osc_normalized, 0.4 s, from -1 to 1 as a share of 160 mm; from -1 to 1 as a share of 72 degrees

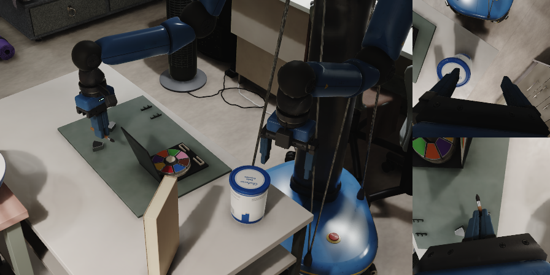R 507 -424 75, 2 9 -100, 98 -19 1, 7. L 489 94 168, 0 0 -100, 0 100 0, 94. Base. Camera 1441 425 1004, -69 -39 -61, -50 87 1

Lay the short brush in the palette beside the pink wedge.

[-0.308, 0.590, -0.002, -0.012, -0.056, -0.068, 0.87, 0.000, 0.000, 0.000, 0.000, 0.000, 0.000, -1.00, 0.000, 0.000, 0.000]
